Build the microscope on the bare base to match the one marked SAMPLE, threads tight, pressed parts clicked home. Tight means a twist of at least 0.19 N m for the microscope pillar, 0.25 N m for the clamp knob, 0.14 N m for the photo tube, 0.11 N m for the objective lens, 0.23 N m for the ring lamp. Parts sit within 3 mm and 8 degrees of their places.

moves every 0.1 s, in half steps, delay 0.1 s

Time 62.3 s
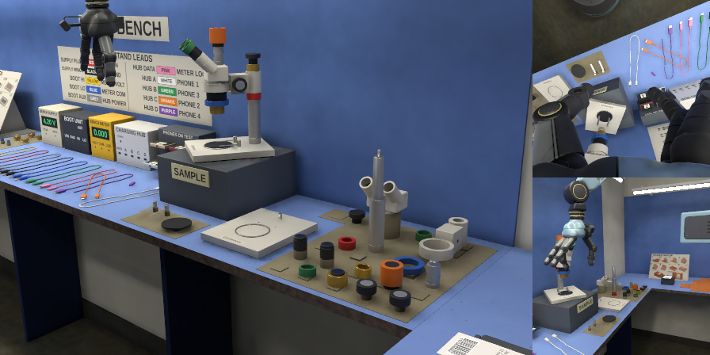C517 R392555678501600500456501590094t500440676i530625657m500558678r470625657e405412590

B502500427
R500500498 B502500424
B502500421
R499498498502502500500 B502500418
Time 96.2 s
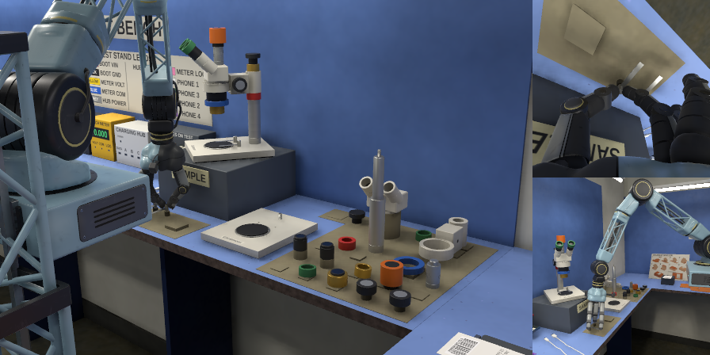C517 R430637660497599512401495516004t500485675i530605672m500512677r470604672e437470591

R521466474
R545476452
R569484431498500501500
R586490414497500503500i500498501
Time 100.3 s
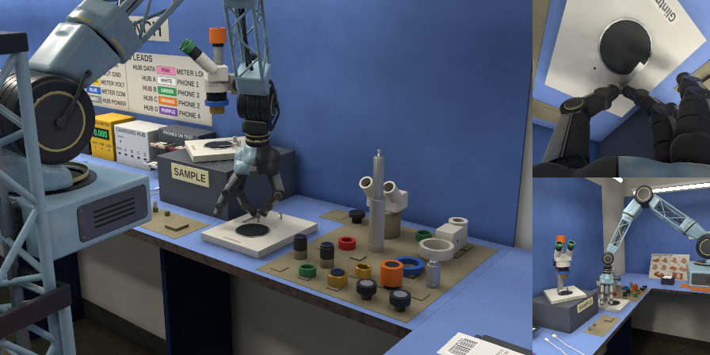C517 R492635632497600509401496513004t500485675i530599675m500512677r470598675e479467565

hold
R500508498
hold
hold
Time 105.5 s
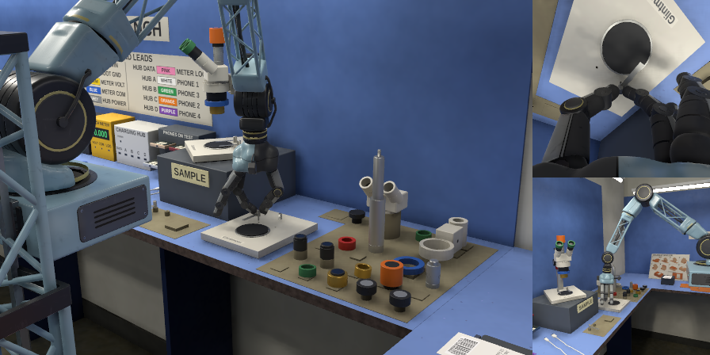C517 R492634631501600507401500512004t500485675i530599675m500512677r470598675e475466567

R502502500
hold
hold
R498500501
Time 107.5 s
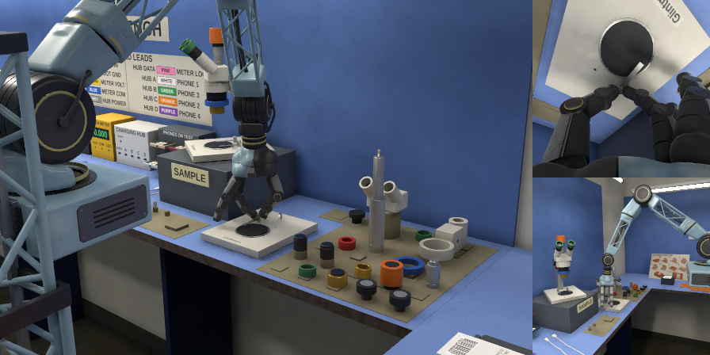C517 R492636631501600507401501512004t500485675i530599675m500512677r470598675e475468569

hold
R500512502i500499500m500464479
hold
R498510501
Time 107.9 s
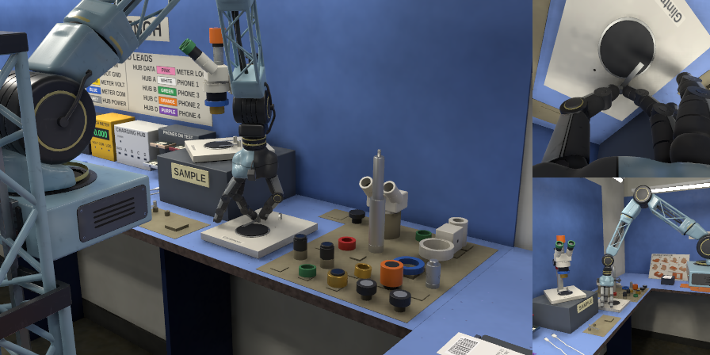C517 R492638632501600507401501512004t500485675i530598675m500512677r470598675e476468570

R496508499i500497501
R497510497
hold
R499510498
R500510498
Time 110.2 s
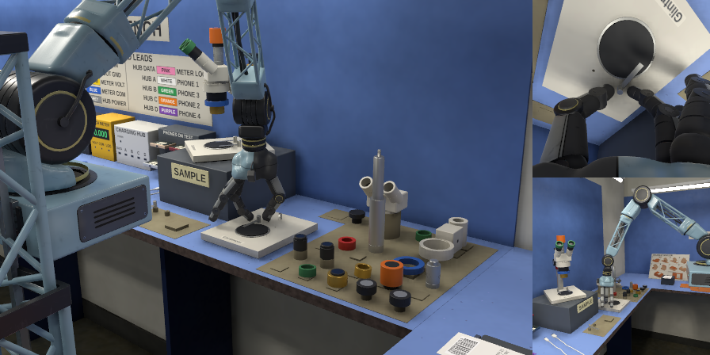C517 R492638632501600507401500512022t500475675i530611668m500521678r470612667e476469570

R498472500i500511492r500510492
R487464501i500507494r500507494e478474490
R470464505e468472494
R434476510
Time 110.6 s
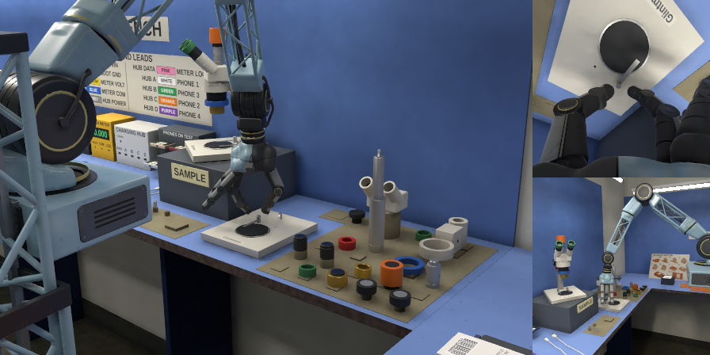C517 R490632632501600507401500512022t500476675i530624658m500521678r470623658e474465568

R403486515i500505496
R382494518500500502500i500505496
R375496520501500502500
R375496522
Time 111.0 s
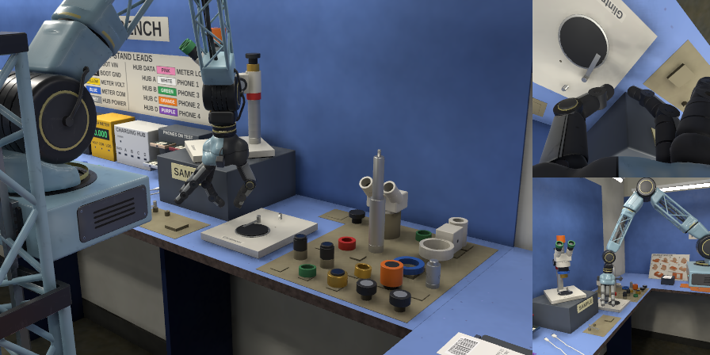C517 R471629635501600507401500512022t500476675i530623658m500521678r470624657e462461571

R375496528501500502500
R381494546501500502500
R391492563503500503500
R400492578503500503500
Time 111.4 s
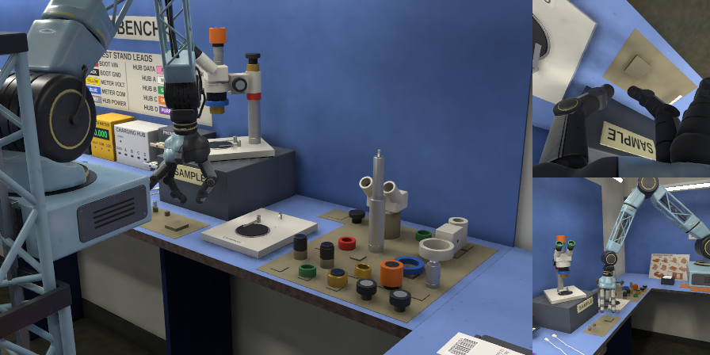C517 R444628644500600509401499512022t500476675i530625657m500521678r470624657e444459579

R407492584503502503500e443518537
R416494580e448522536
R426494572503500503500e457522530
R442494560
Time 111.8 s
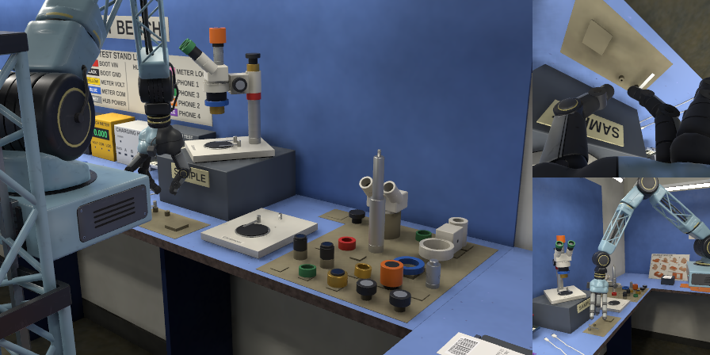C517 R428627658499599510401498513022t500476675i530625657m500521678r470624657e435462585

R455496546
R469498533
R482500520502500500500
R494500509
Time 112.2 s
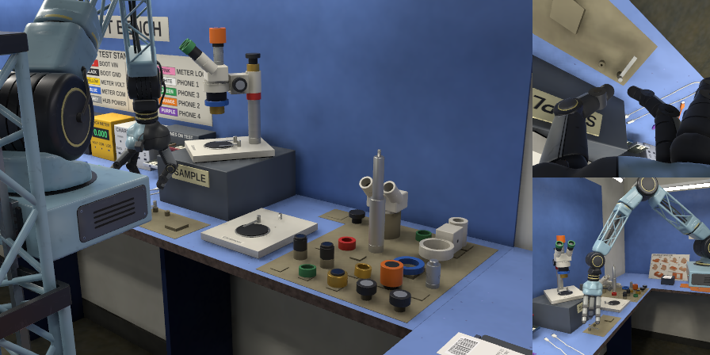C517 R419627667498599511401497513022t500476675i530625657m500521678r470624657e430466589

hold
R500498500
hold
hold
hold
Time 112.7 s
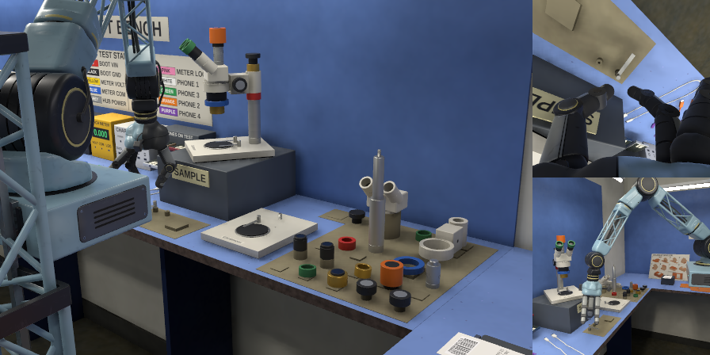C517 R419626668498599512401497513022t500476675i530625657m500521678r470624657e429466589

hold
R502512500500502500500
R504522499500504502500
R506534500500504502500
R506538501500504502500
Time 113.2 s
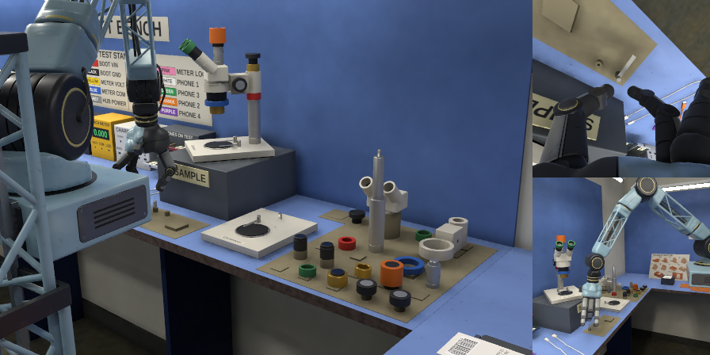C517 R419630668498599512401496515022t500476675i530625657m500521678r470624657e429467590

R504540501
R501538502
R502530500
R500520498
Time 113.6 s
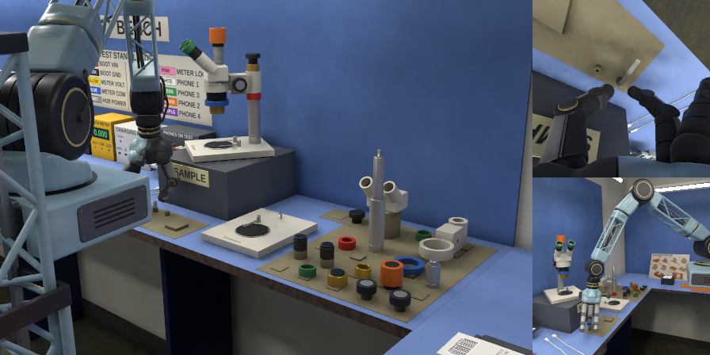C517 R420637668497599511401495516022t500476675i530625657m500521678r470624657e430473594

R500510500
R500502500
hold
Rm500499500
Rt500503500m500496500
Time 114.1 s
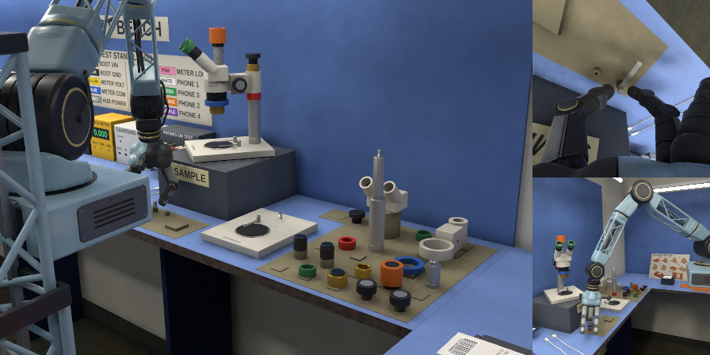C517 R420639668497599511401496516022t500476675i530625657m500521678r470624657e430475595

hold
Rt500503500m500496500
Rt500503500m500496500
Rt500503501m500496501
Rt500503501m500496501
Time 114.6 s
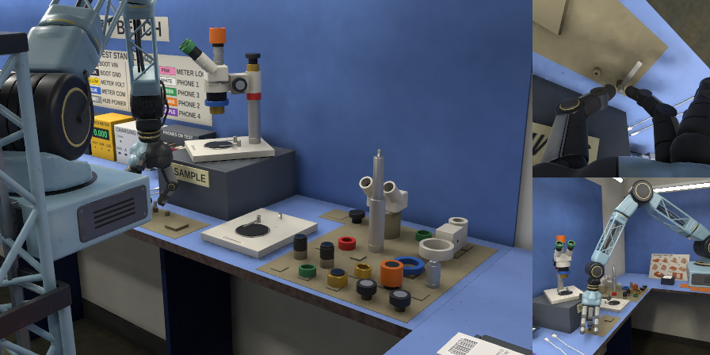C517 R420639668497599512401496516015t500479675i530625657m500516678r470624657e430475595

Rt500504501m500495500
Rt500505500m500494499
Rt500501500m500497499
Rt500510496i500498502m500484493r500497502
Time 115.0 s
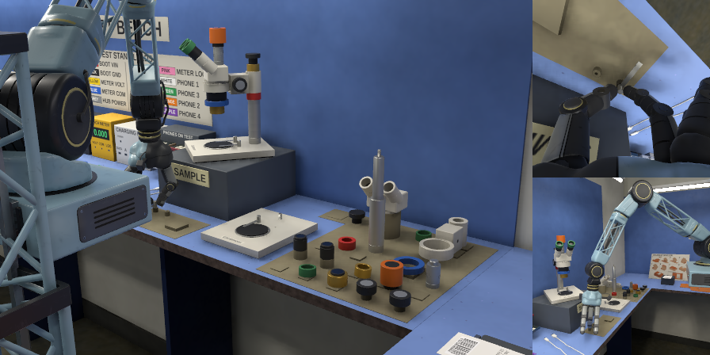C517 R420639668497599512401496516008t500482676i530625657m500513679r470624657e430475595

Rt500519491i500495505m500470484r500493506
Rt500526486i500492507m500461476r500492506
Rt500525487i500492507r500492506
Ri500492506r500492506
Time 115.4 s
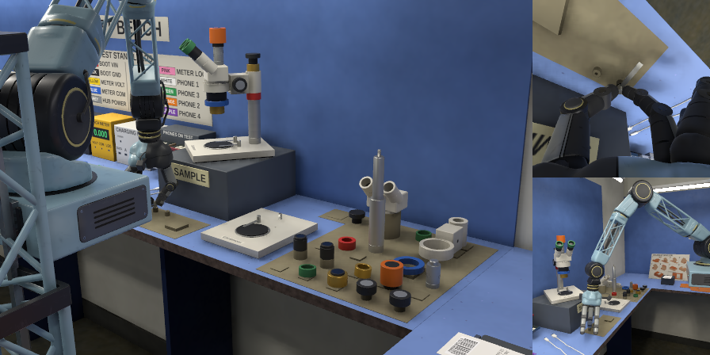C517 R420639668497599511401496516004t500484675i530620661m500511678r470619662e430475595

Ri500492506r500492505
Ri500493505r500492505
R500496500i500493505r500492505
R500486500i500496503r500492505
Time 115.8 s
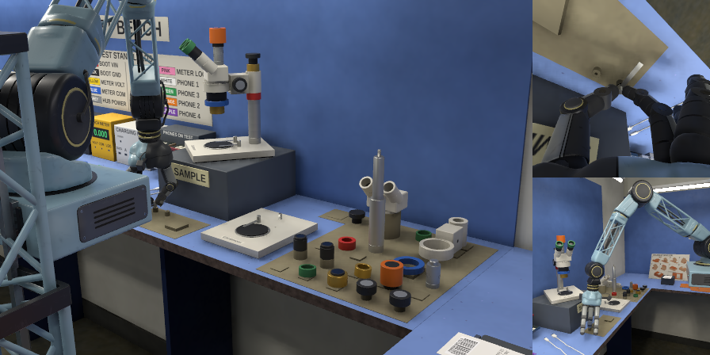C517 R420639668497599511401495516004t500484675i530611668m500511678r470609668e430475595

R503472497r500492505
R514464485i500500499r500491504
R532464471
R558470451t500524488i500501499m500461477r500495502
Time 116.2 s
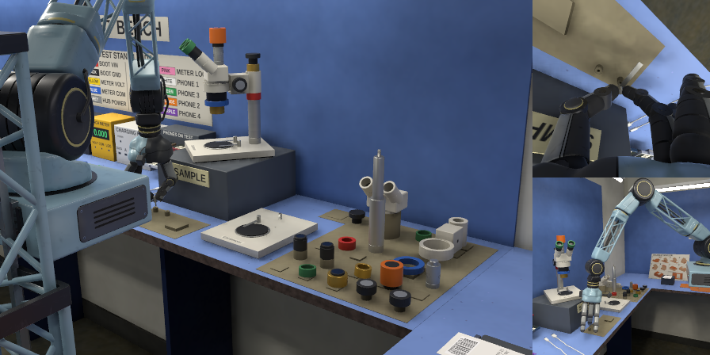C517 R421635667497599512401496516004t500484675i530607671m500511678r470600674e431471593

R579476431
R592480420498500501500
R597480417
R603482421
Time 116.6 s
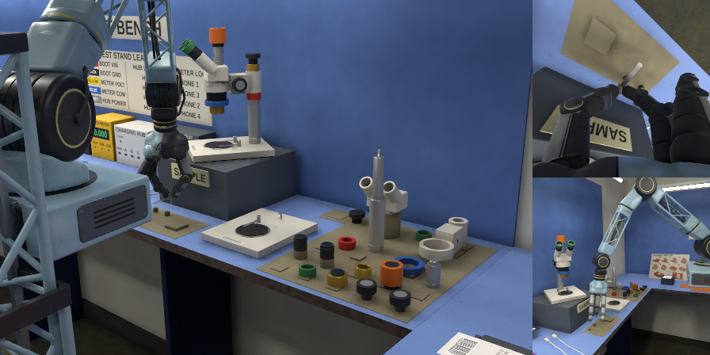C517 R435629655497599512401495516004t500484675i530603673m500511678r470595676e441463584

R605484426498500501500
R612490433
R616494441497500503500e579496450
R620500448e580504454
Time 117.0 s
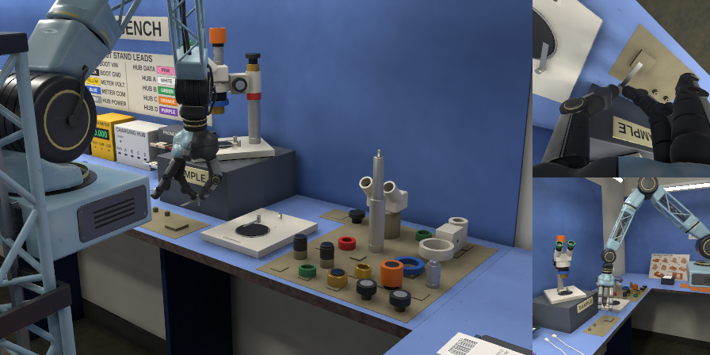C517 R456626640496599511401495516004t500484675i530603673m500511678r470595676e457458572

R623504453498500501500e582512455
R622510457496500501500
R617512460
R606512465
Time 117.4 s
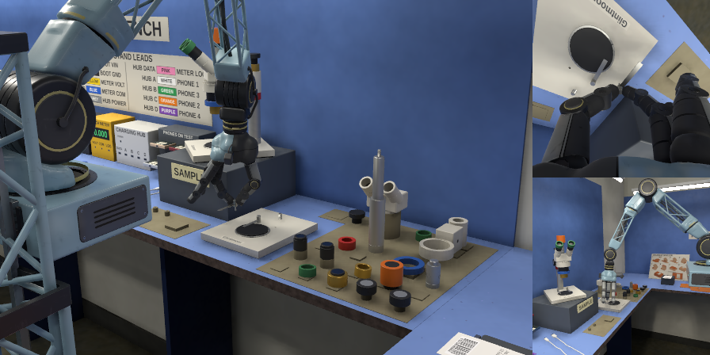C517 R481627630494599509401493516004t500484675i530603673m500511678r470595676e473460562

R592512470
R572514477498502500500
R552516482
R529516491
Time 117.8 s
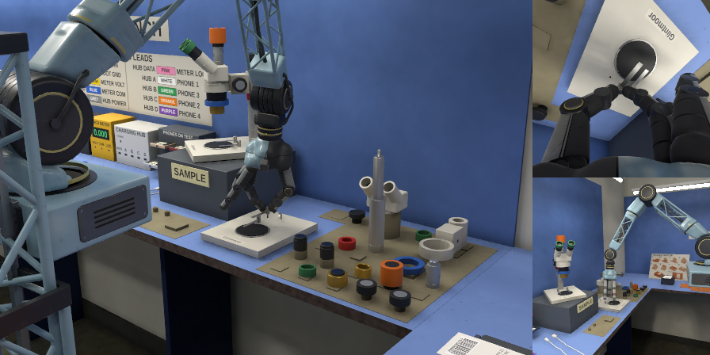C517 R500630624493599508402492516004t500484675i530603673m500511678r470595676e485465556

R511516497500500500500
hold
R498504501
R498500500
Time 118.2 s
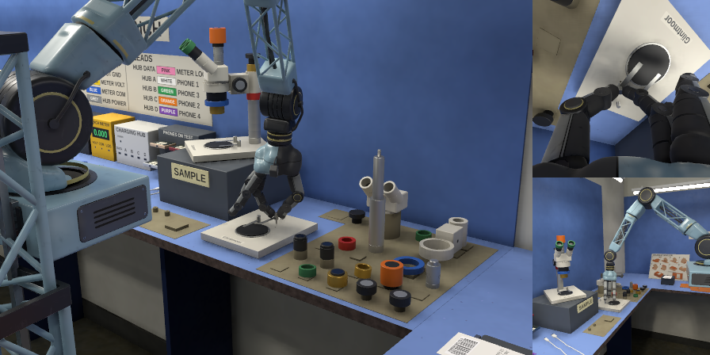C517 R503633623493599507402492516004t500484675i530603673m500511678r470595676e488467556

hold
hold
hold
hold
R500504500502496500500
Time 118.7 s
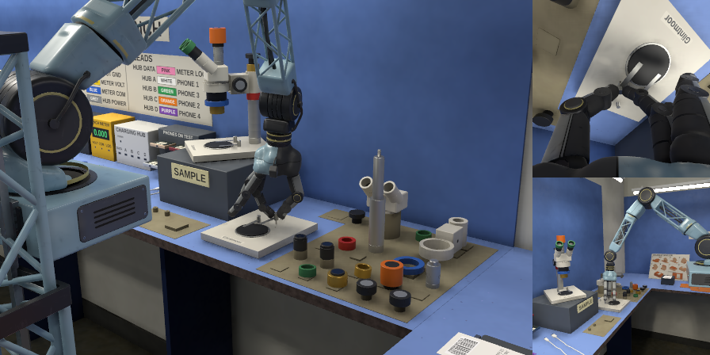C517 R503633623493600507402492516004t500484675i530603673m500511678r470595676e488467556

R500506498502494500500
R499508498502496500500
R498506500502496500500
R498504500
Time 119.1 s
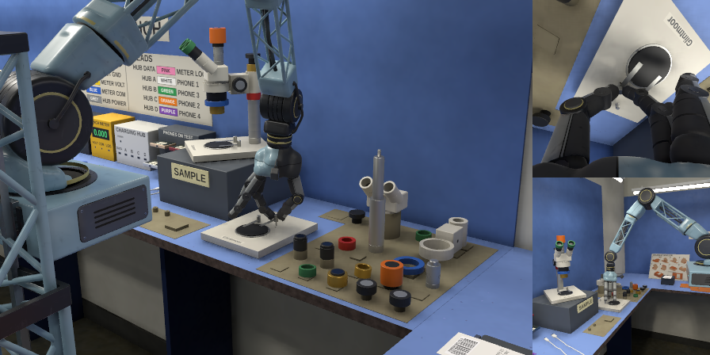C517 R503634622493599509401492513004t500484675i530603673m500511678r470595676e489468555

R500502500
R500502500
hold
hold
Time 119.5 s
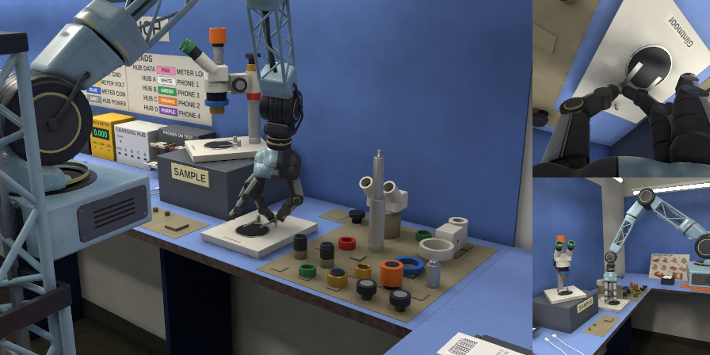C517 R503635622493599509401492512004t500484675i530603673m500511678r470595676e490469555

R500502500
R500502502
R500502502
R500502500
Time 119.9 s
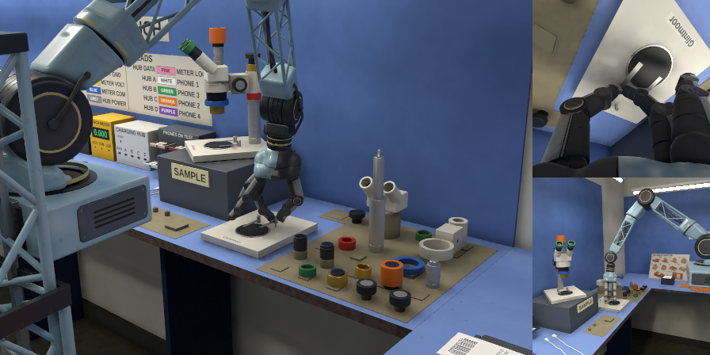C517 R503635623493599509401492512004t500484675i530603673m500511678r470595676e490469555

R500504500
R500506500
R499508498
R499508498
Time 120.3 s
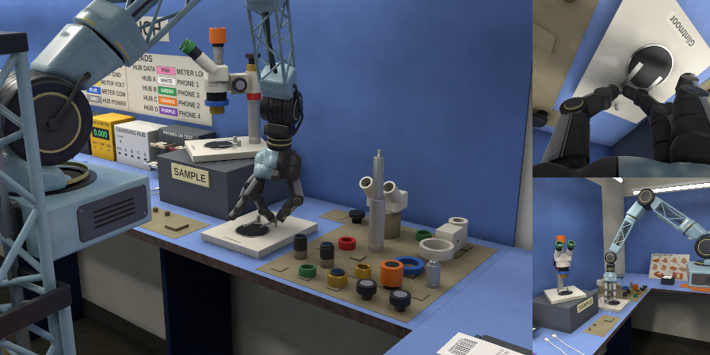C517 R503635623493599509401492512004t500484675i530603673m500511678r470595676e490469556

hold
R500510500
hold
hold
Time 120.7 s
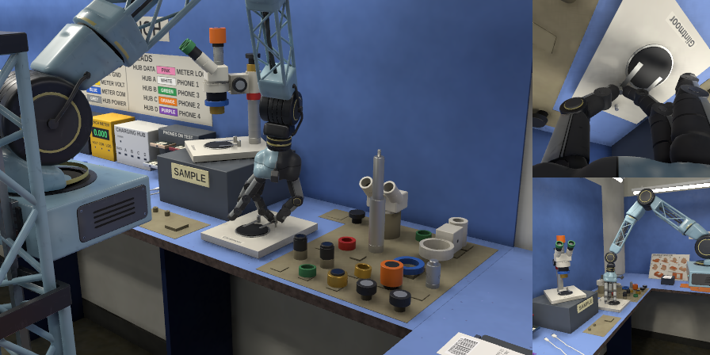C517 R503635623493599509401492512004t500485675i530603673m500511678r470595676e490469556

R500502500
R500494500
R500490500
R500486498
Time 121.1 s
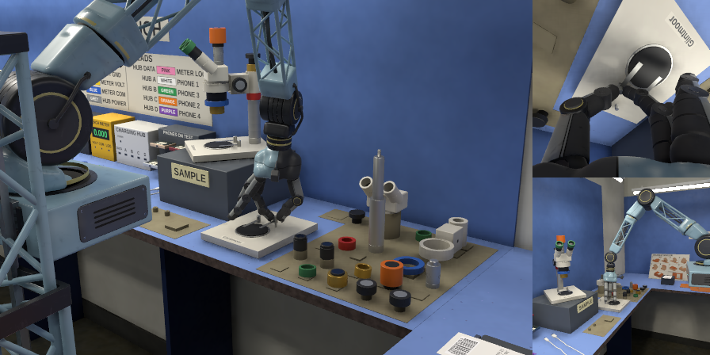C517 R503635623493599509401492512004t500485675i530603673m500511678r470595676e490469555

R500490498
hold
hold
Rt500523489m500460476
hold
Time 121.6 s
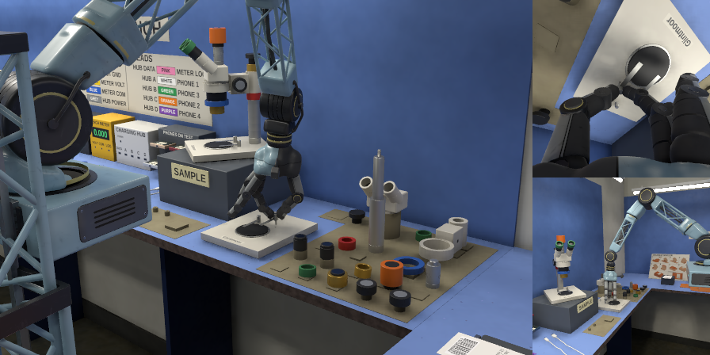C517 R503633622493599509401492512004t500485675i530603673m500511678r470595676e490468554

hold
hold
R500502500499500504500
R500506502499500506500
R502508500499500506500
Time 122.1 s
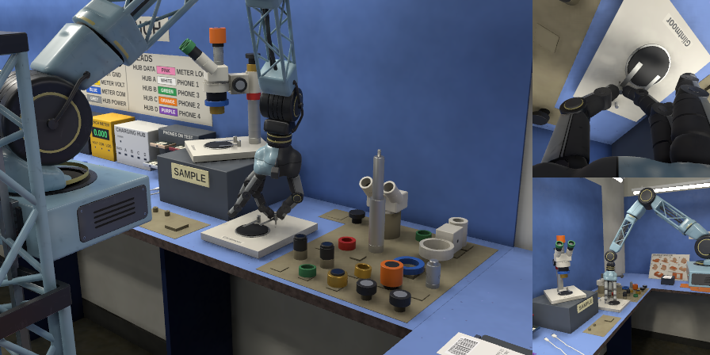C517 R503633622492599509401491512004t500484675i530603673m500511678r470595676e490468554

R500508500499498504500
hold
R500502502
hold
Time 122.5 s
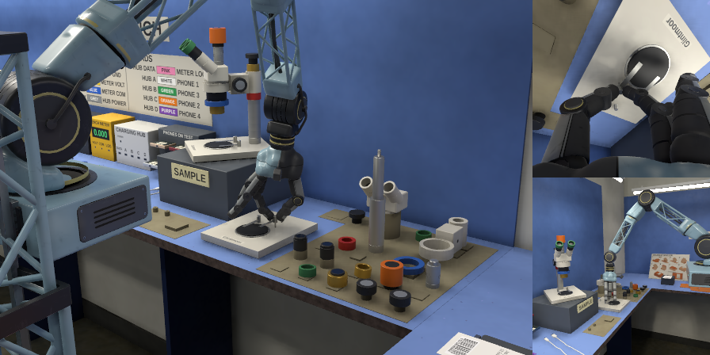C517 R503634623489599508401488512004t500484675i530603673m500511678r470595676e493470553

R500502502
hold
R500502500
hold
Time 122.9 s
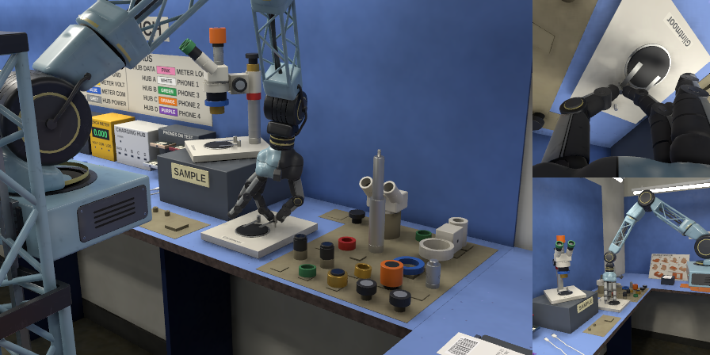C517 R503635623489599508401488512004t500484675i530603673m500511678r470595676e493471554

R500502500
hold
R500504500
R500504500
R500506500
